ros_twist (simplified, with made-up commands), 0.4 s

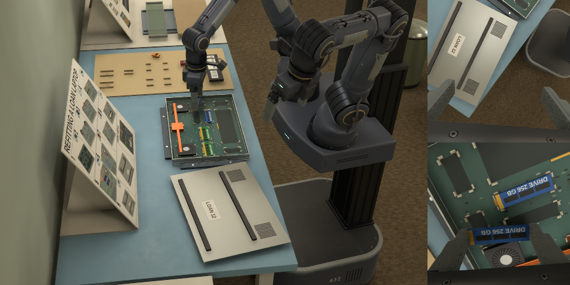R 444 -108 832, -2 0 -100, 43 90 -1, 75. L 359 412 1114, 11 -26 -96, -92 -39 0, 110. Base. Camera 866 1501 1907, -23 -76 -60, -96 28 1

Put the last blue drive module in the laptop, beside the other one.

right_twist: {linear: {x: 0.030, y: 0.100, z: -0.022}, angular: {x: 0.02, y: -0.01, z: 0.55}}
right_gripper: {position: 0.065}
left_twist: {linear: {x: 0.000, y: 0.000, z: 0.000}, angular: {x: 0.00, y: 0.00, z: 0.00}}
left_gripper: {position: 0.110}
cmd_vel: {linear: {x: 0.000, y: 0.000}, angular: {z: 0.000}}
